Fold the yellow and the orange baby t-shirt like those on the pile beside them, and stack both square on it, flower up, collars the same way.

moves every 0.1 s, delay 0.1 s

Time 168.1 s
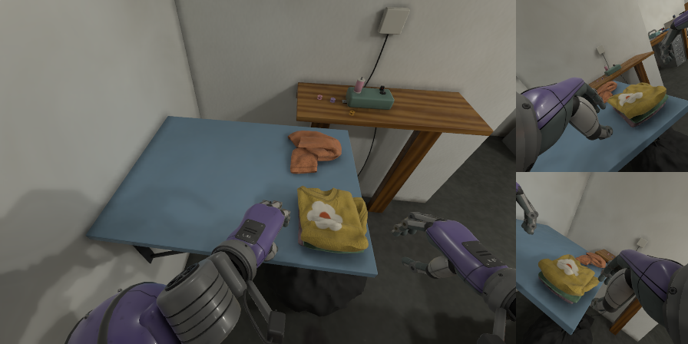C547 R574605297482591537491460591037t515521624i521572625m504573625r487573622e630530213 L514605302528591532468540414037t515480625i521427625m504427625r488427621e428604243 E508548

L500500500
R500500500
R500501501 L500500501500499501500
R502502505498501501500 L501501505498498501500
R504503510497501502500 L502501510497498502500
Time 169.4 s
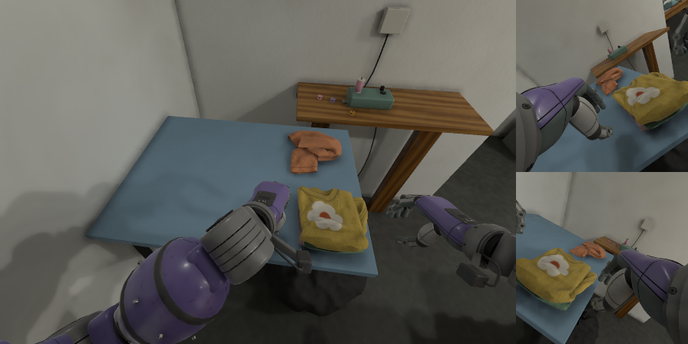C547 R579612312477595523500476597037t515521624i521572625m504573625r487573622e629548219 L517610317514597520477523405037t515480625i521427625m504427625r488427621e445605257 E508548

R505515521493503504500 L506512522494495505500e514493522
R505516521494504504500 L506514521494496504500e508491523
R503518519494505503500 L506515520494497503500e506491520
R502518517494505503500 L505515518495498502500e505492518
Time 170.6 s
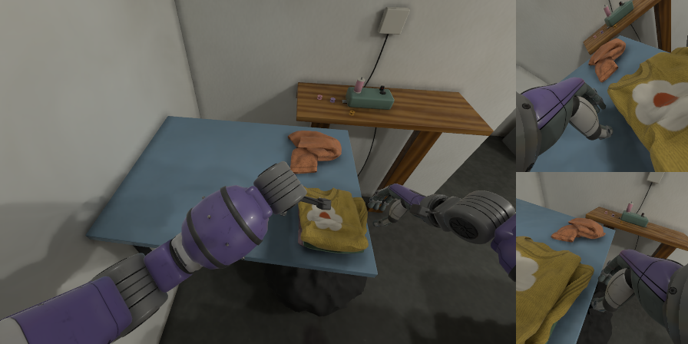C547 R581631330466594506516500599037t515521624i521572625m504573625r487573622e621565237 L522627335500600500487500401037t515480625i521427625m504427625r488427621e455598274 E508548

hold
R500500500 L500500500
L500500500
R498500500 L502500499
R497500500 L503499498
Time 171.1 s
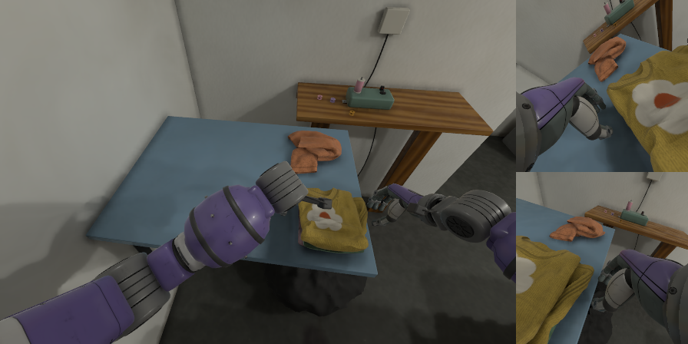C547 R581631331466594506516500599037t515521624i521572625m504573625r487573622e621565237 L522627335500600500487500401037t515480625i521427625m504427625r488427621e456598274 E508548

R495500500 L505499497
R494500500 L506499496
R493500500 L507500496
R493500500 L508500496
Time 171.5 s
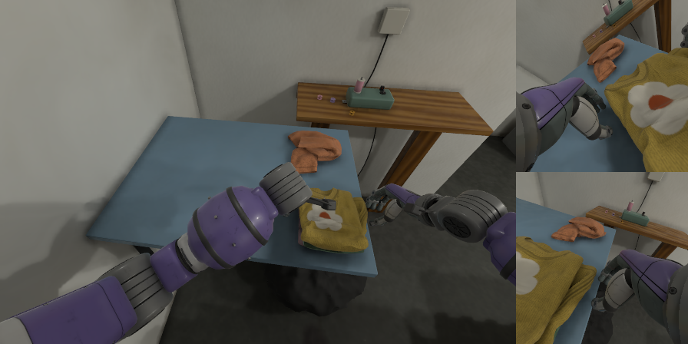C547 R579631331467594506516500599037t515521624i521572625m504573625r487573622e621566237 L524627334500600500487500401037t515480625i521427625m504427625r488427621e458599273 E508548

R492500501 L508500496
R492500501 L509499497500501500500
R492499501 L509500497
R493498500 L508500498500502500500
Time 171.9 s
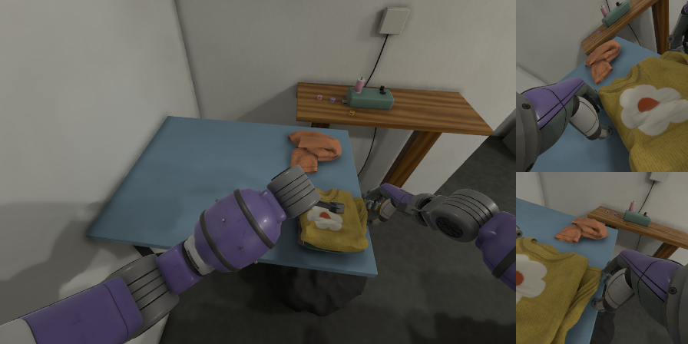C547 R576631331467594506516500599037t515521624i521572625m504573625r487573622e620567238 L528627333500600500487500401037t515480625i521427625m504427625r488427621e460599273 E508548

R493497501 L508500499
R494497501 L508500500
R495497501 L507500500500501500500
R495497501i501500500 L506500499
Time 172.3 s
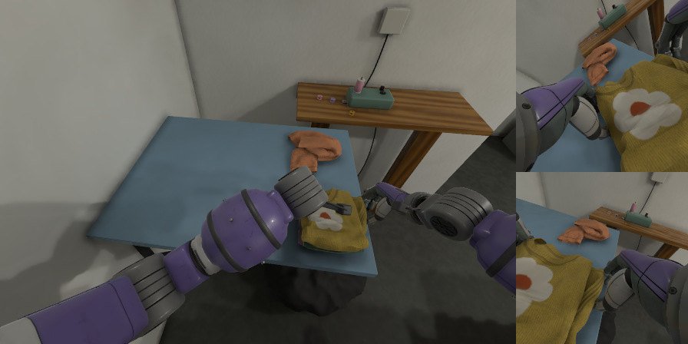C547 R574630331467594506517500599037t515521624i520573625m504573625r487573622e619568239 L530627332500600500486500401037t515480625i520428625m504427625r488427621e462598274 E508548

L505500499500502499500
R495499500
Ri502499500 L504499499
Li502498500
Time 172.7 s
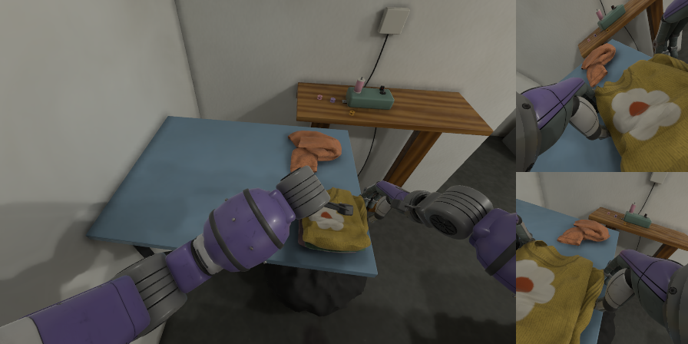C547 R573629331467594506517500598038t515521624i520574625m504573625r487573622e619568239 L531627332499600500485500401037t515480625i519428625m504427625r488427621e462598274 E508548

Rt500501500r500498500 Li503498500
R496499499t500506499i501497500m500499500r500495500 L503499499
R497497499t501510498i501494499m500498500 L502499499i503498501
R498495499t500508499i501495499 L500499499i503498501
R498495500t500503500r500498500 L499498500i503498501
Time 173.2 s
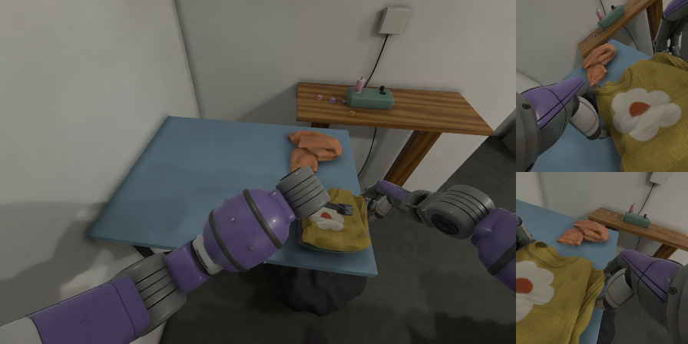C547 R574628331467594506517500599027t516529623i520570625m504572625r487569622e620567238 L530627332500600500485500401037t515479625i521428625m504427625r488427621e462598274 E508548

R497494500m500499500r500498500 L498498500
R496494500t500498500r500498500 L498497500i502498500
R495493500t500498500r500498500 L498497500
R494493500t500498501i501500501 L499497501i501498500
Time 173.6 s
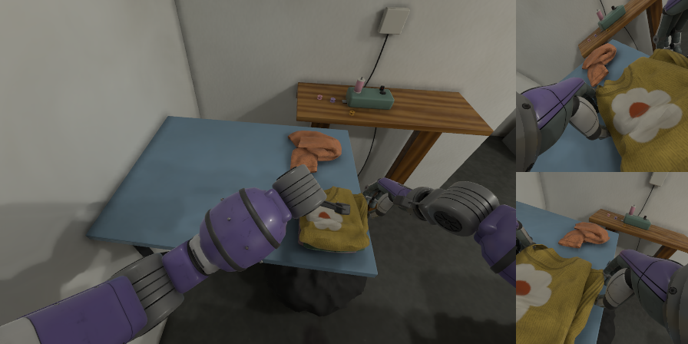C547 R573626331467594506517500599027t515528623i520570624m504571625r487566622e620566239 L529626332500600500484500401037t515479625i522427626m504427625r488427621e461598274 E508548

R493494501500499501500t500498501 L500496500
R493495501500499502500 L501495500i500498500
R492496501m500499500r500499500 L501495500
R492497500501500503500 L502495500
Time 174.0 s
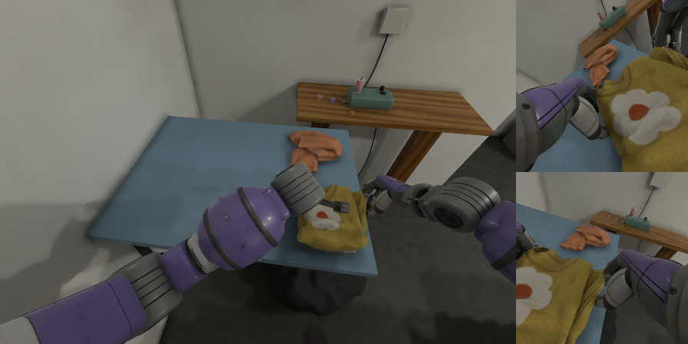C547 R571624331466594506517500599029t515526624i520571625m504570625r487566622e620566239 L529625333500600500484500401037t515479625i521427625m504427625r488427621e461598274 E508548

R492498500 L502495500
R493498500500499502500
R494499501 L503497500
hold
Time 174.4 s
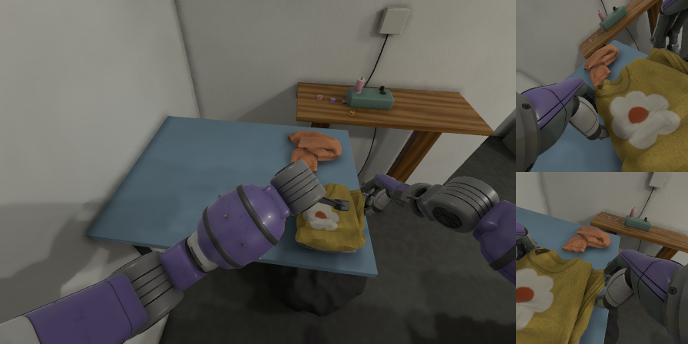C547 R570623332464593506517500599029t515526624i520571625m504570625r487565622e620567239 L528624333500600500484500401037t515479625i521427625m504427625r488427621e461598274 E508548

hold
hold
hold
R497501500
R498503499 L502500500i501499501
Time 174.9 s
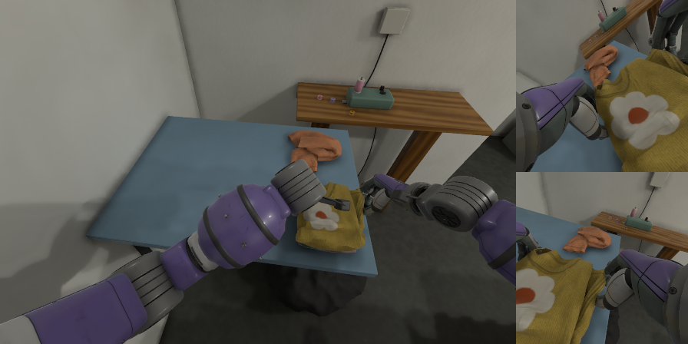C547 R569623332464593506517500599029t515526624i520571625m504570625r487565622e619567239 L529624333500600500484500401037t515479625i521427625m504427625r488427621e461598274 E508548

R500504499500499500500 L503502499
R501505499 L503503499i501500500
R501506500500499499500 L503503499
R501507500 L503503500
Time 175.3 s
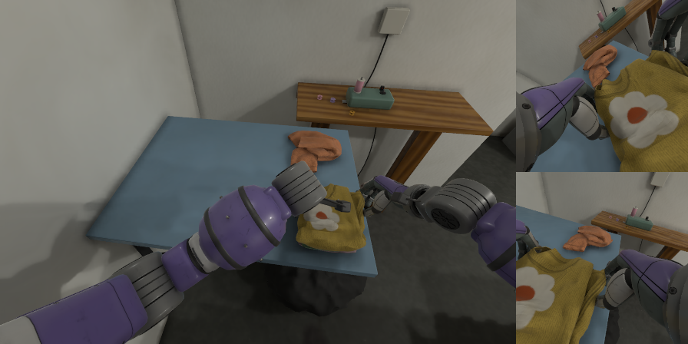C547 R570625331464593506516500599029t515526624i520570625m504570625r487565622e619567239 L529625332500600500484500401037t515479625i521427626m504427625r488427621e461598274 E508548

R502507500500500499500 L503503500
R502507499 L503503500
R502506499500500499500r500499500 L502504500
R502506500 L502503499
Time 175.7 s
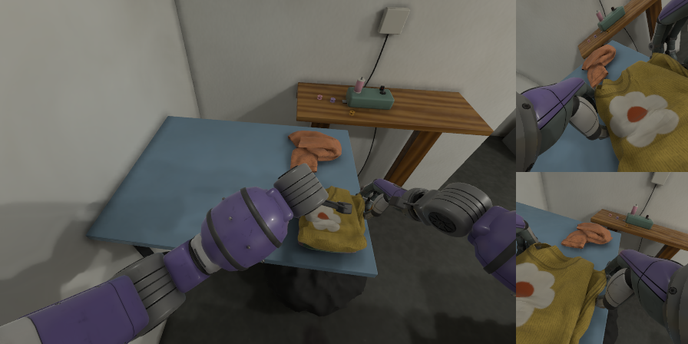C547 R571628331466594506516500599029t515526624i521570625m504570625r487565622e619568239 L530626332500600500484500401037t515479625i522427625m504427625r488427621e462598274 E508548

R501505500 L501503499e499499502
R501504500 L501502500
Li500501500
R500501500
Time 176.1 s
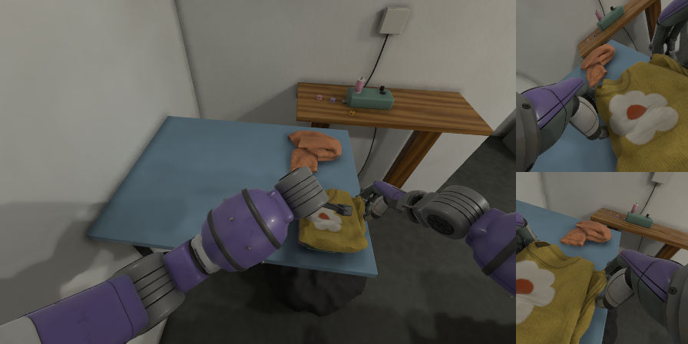C547 R571629331466594506516500599029t515526624i521570625m504570625r487564622e619569239 L531627332500600500484500401037t515479625i522427625m504427625r488427621e462598274 E508548

hold
Li499500500
hold
R502500500i500499500 L498500500
R504500499 L496500500
R506500499 L494500501
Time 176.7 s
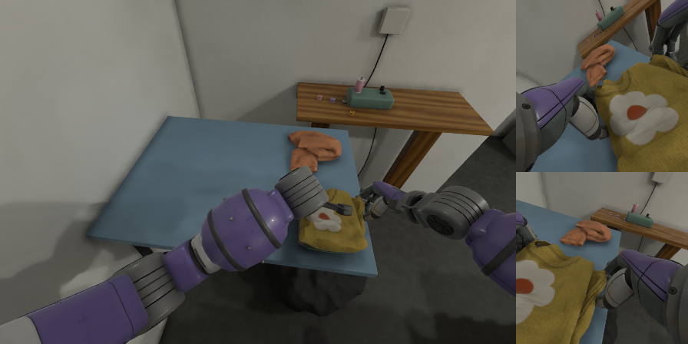C547 R572630331466594506516500599028t515526624i521569625m504570625r487564622e619568239 L530627332500600500484500401037t515479625i521427625m504427625r488427621e461598274 E508548

R506500499 L494500501
R505500500 L494499501
R503499501t500496500i500502500m500502500r500508500 L494499500
R502497501t500495500i500504500m500503500r500509500 L495498500
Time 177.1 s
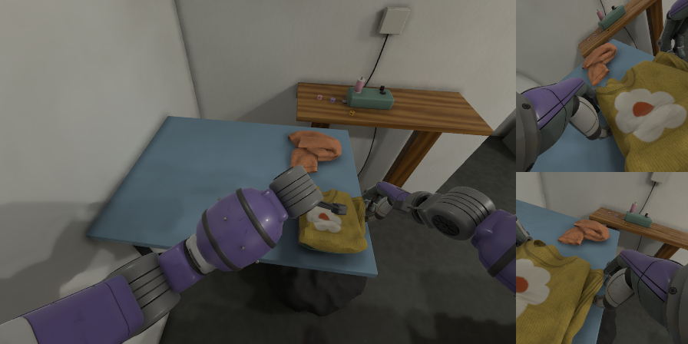C547 R574630331466594506516500599028t515526624i521569625m504570625r487564622e619568238 L528627333500600500484500401037t515479625i521427625m504427625r488427621e459598274 E508548

R502494501 L495497501
R501492501 L496494501
R500491501 L497492501
R498491501 L497490501
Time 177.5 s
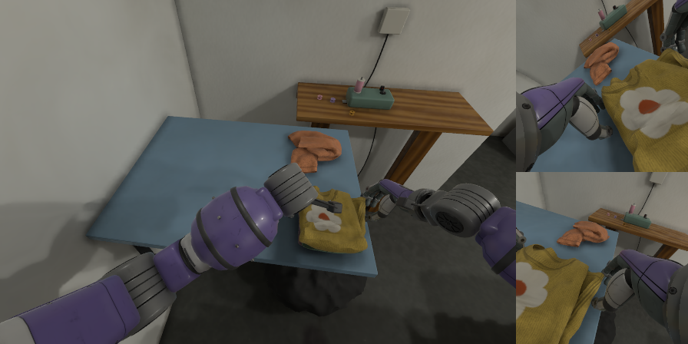C547 R574627331466594506516500599036t515521624i521573625m504573625r487573622e620566238 L526625333500600500484500401037t515479625i521427625m504427625r488427621e458598274 E508548

R497492501 L497490500
R496493502 L498490500501500500500
R495495502 L499491499
R494497501 L499492499502500500500
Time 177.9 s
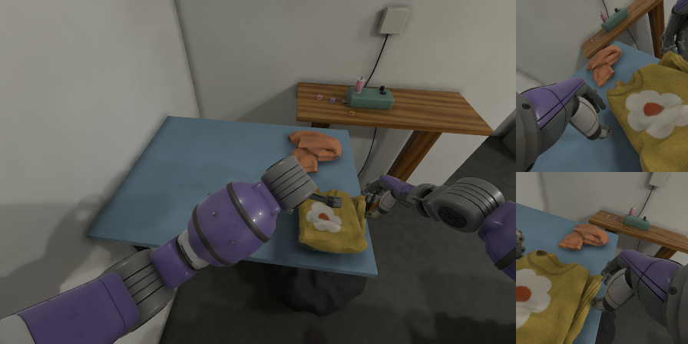C547 R573624332466594506516500599036t515521624i521573625m504573625r487573622e620566239 L525621333500600501484501401037t515479625i521427625m504427625r488427621e458598275 E508548

R494499501500500501500 L499492499502500500500
R494500501 L498493499502500500500
R494500501500500502500 L499492499503500499500
R494500501 L499494499
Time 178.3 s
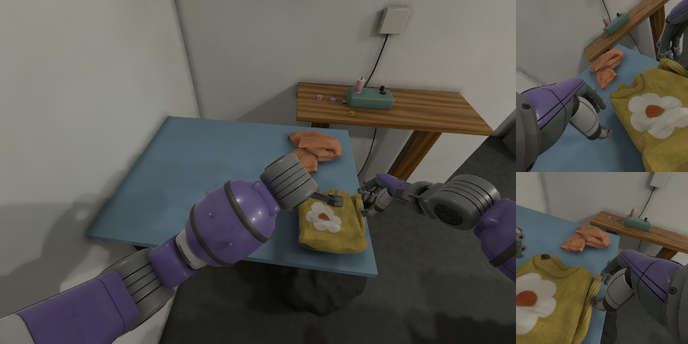C547 R571623332465593506516500599036t515521624i521573625m504573625r487573622e619567240 L524618333501600504484504401037t515479625i521427625m504427625r488427621e457598275 E508548

R494500501 L499495498502500500500
R495500500e500499502 L499495499
R496500500501500501500 L500496499501500500500
R498500500
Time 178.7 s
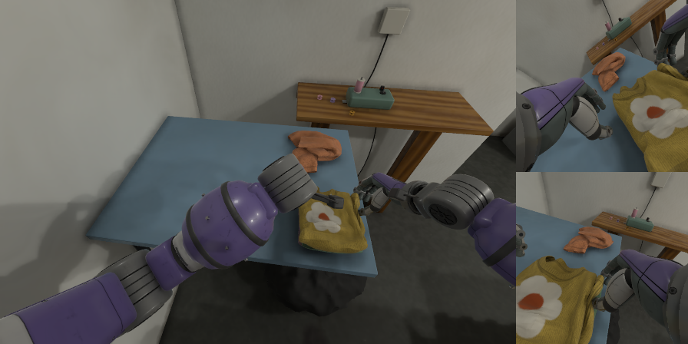C547 R568623333464593506516500599036t515521624i521573625m504573625r487573622e619567240 L524615332501600506484506402037t515479625i521427625m504427625r488427621e456598275 E508548

hold
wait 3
R500501499
hold
hold
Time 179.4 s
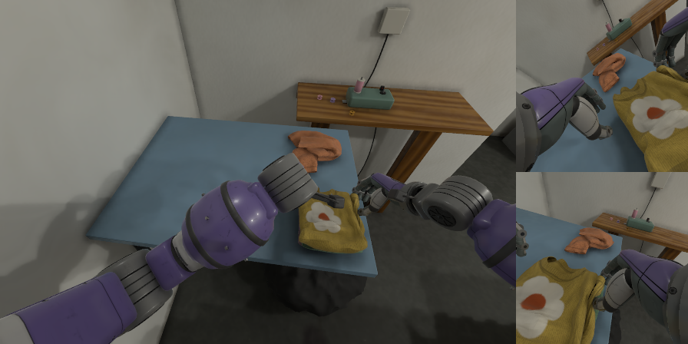C547 R568623332463593506516500599036t515521624i521573625m504573625r487573622e619567240 L524615332501600507484507402037t515479625i521427625m504427625r488427621e456598275 E508548

hold
R500498500499499499500 L500498499500500499500t500505500i500494500m500495500r500494500
R499496500499498498500 L501496499500501498500t500511500i500489500m500489500r500489500
R499494501500498498500 L501495499499501498500t500516500i500484500m500484500r500484500
R499494501500498498500 L502496499498501498500t500518500i500483500m500483500r500483500
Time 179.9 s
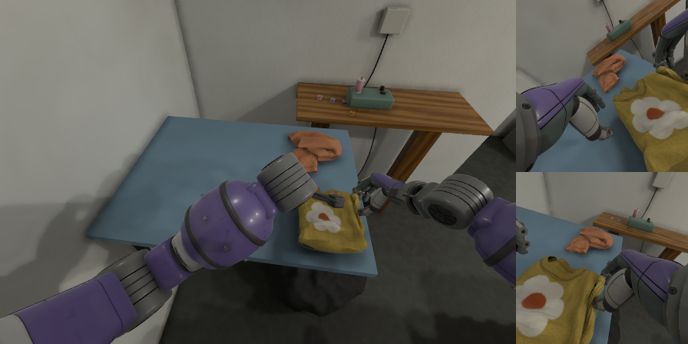C547 R568623332464593505515500599036t515521624i521573625m504573625r487573622e619567241 L525614332503600507483507402051t515486625i521420626m504420625r488419622e456598275 E508548

R499494501500497497500 L503495498498502497500t500518500i500482500m500482500r500482500e496497505
R498495500499496496500 L503495498499502496500t500516499i500485499m500485500r500488500e493495507
R496496500499497496500 L503496497499502496500m500490500r500491500e493495506
R496496501500497496500 L504497497498502496500r500495500e495496505
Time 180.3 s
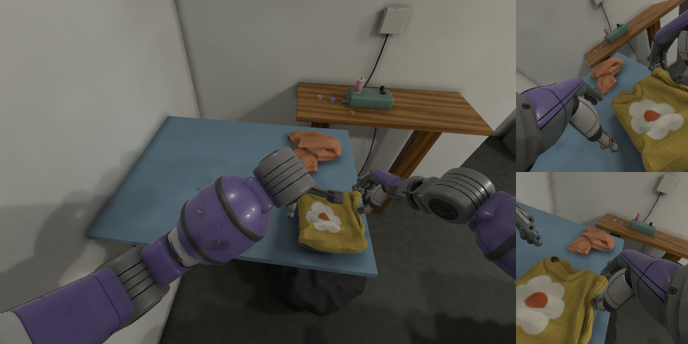C547 R567620333469595503510500599036t515521624i521573625m504573625r487573622e619566243 L526612331508600504481506402095t515508624i521398625m504398625r488399622e454596277 E508548

R496498501500497496500 L505497497498503496500
R495498501500496495500 L506498496498503496500
R494498501500496495500 L506499496497503496500e498499501
R494498501499497495500 L506500496497502496500e496497503
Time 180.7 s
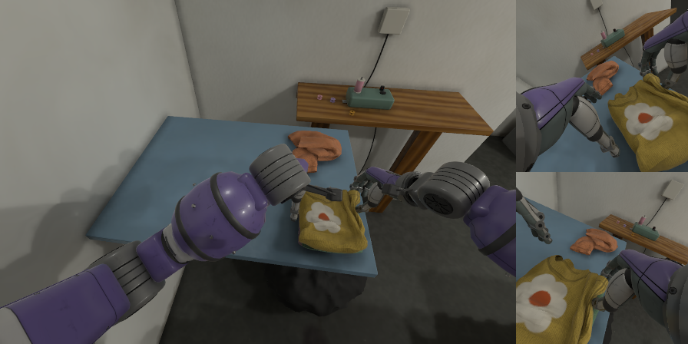C547 R566619333475597502506500600036t515521624i521573625m504573625r487573622e618566245 L528611329513599501477504403096t515510624i521396625m504396625r488395622e453596277 E508548

R496499501499497496500 L506501496498502497500e495496505
R496500501500497496500 L506502496498502497500e496497504
R497501500500498497500 L505502497498502498500
R497502500500498497500 L506502497498502498500
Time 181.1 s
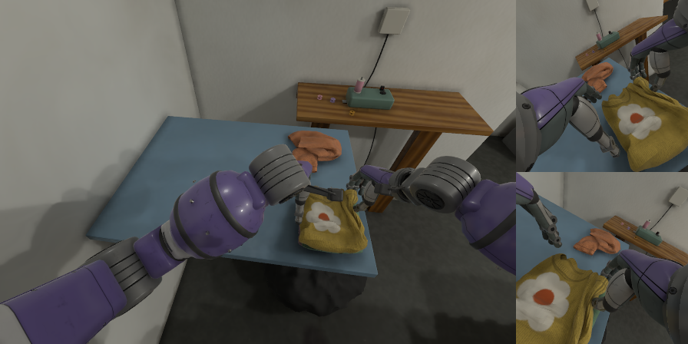C547 R564619333481598500501500600036t515521624i521573625m504573625r487573622e617566247 L531611328518598497475502403096t515510624i521396625m504396625r488395622e452595279 E508548

R498503500500498497500 L506503496498502498500
R499503500500498498500 L504503497498502498500
R500502500500499499500 L502503498
R500501500500500499500 L501504500
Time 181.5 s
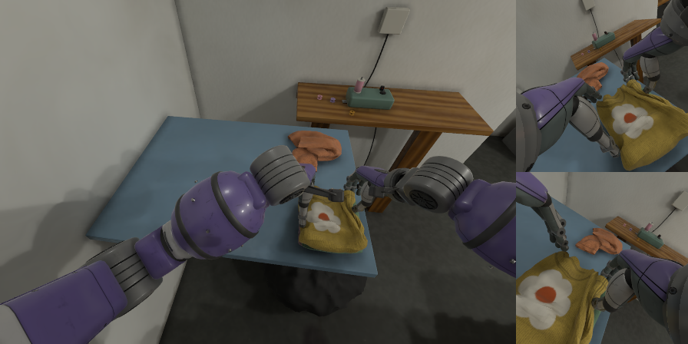C547 R563620333484599500499500600036t515521624i521573625m504573625r487573622e616567248 L533612326520598494472500404096t515510624i521396625m504396625r488395622e452595278 E508548

R500501500 L501506500
R499502500 L501508500
L501509500
R499502500 L501509500
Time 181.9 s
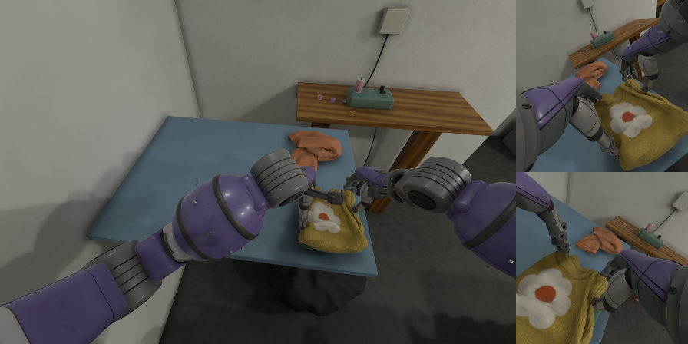C547 R563621333485599500499500600036t515521624i521573625m504573625r487573622e616567248 L534615326520598494472500404096t515510624i521396625m504396625r488395622e452596277 E508548

R500502500500500499500 L502508499
R500502500 L502508499
R500501500 L502508500
R500501500 L503508500
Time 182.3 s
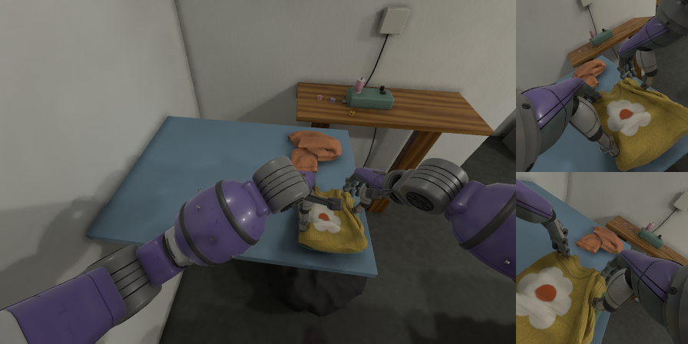C547 R563621333486599500499500600036t515521624i521573625m504573625r487573622e616568248 L534619326520598494472500404096t515510624i521396625m504396625r488395622e452597276 E508548

R500501500 L503506500
R500501500 L503505499
hold
hold
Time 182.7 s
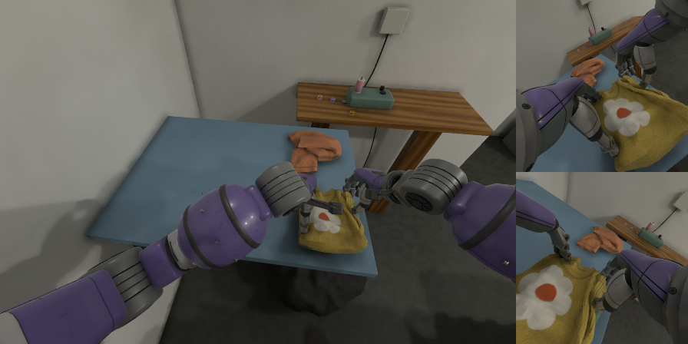C547 R563622333486599500499500600036t515521624i521573625m504573625r487573622e616568248 L535621326520598494472500404096t515510624i521396625m504396625r488395622e453597275 E508548

hold
hold
R503499500
R506496499500500501500
R507493499500500502500
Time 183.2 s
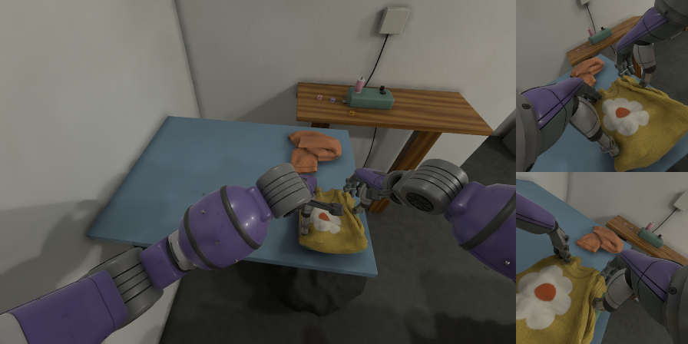C547 R564621333485599500499500600036t515521624i521573625m504573625r487573622e616567247 L535621326520598494472500404096t515511624i521396625m504396625r488395622e453597275 E508548

R506491499500500503500
R505489498
R502488496
R500488494
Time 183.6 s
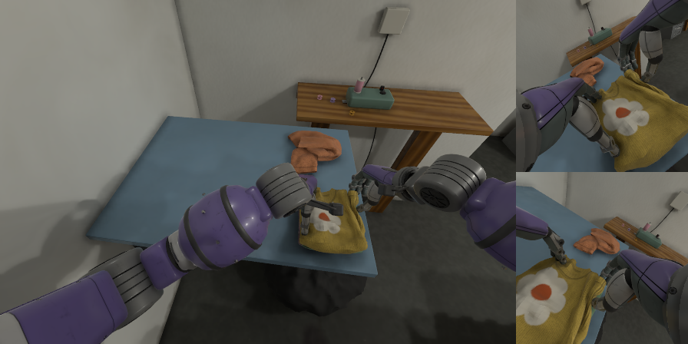C547 R566617332483598500499500600036t515521624i521573625m504573625r487573622e618564246 L535621326520598494472500404096t515511624i521396625m504396625r488395622e453597275 E508548

R498490493
R497493493
R496497494
R498499496
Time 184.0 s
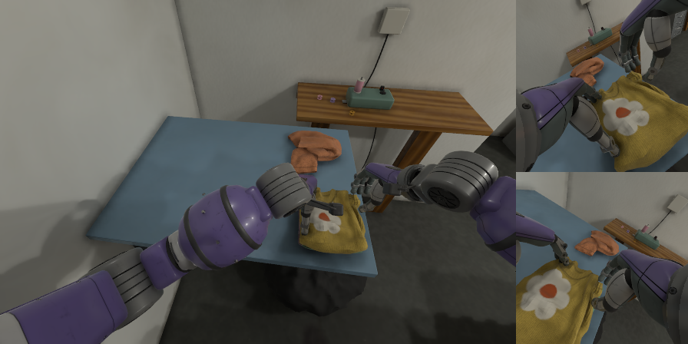C547 R565614329483598500499500600036t515521624i521573625m504573625r487573622e620563244 L535621326520598494472500404096t515511624i521396625m504396625r488395622e453597275 E508548

hold
hold
hold
R504500500500500502500 L500496500t500496501i500503501m500501500r500501500
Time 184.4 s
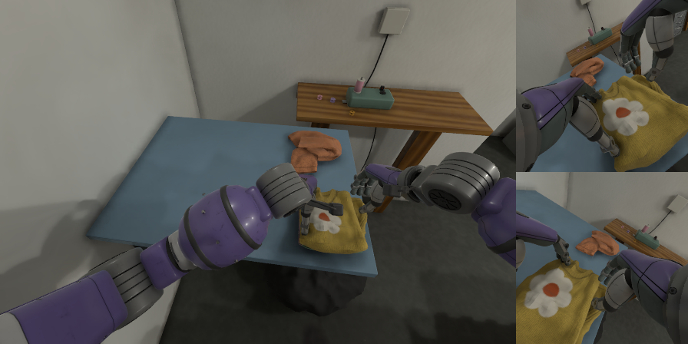C547 R565614329483598500499500600036t515521624i521573625m504573625r487573622e620563244 L535621326520598494472500404096t515511624i521396625m504396625r488395622e453597275 E508548

R508500499500500504500 L500492500t500490501i500509501m500507500r500507500
R512501498500501506500 L501488501t500486501i500514501m500512500r500511500
R514502497500501507500 L501487501t500488500m500512500r500511500
R516502497500501508500 L501486501t500490500i500509500m500512500r500511500
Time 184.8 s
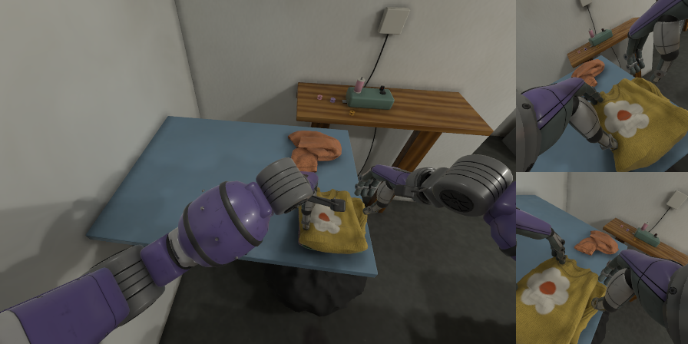C547 R569614328475597500500500600036t515521624i521573625m504573625r487573622e622561240 L536617326520598494472500404074t515497625i521409626m504407625r488406622e454596277 E508548

R516502497500501508500 L501488501t500490500i500509500m500512500r500511500
R515503498500502509500 L503491502t500494500i500509500m500506500r500511500
R516505498500502510500 L504494503499500501500t500496500i500502500m500505500r500505500
R516508497500503510500 L507496506498500501500t500502500m500501500r500503500
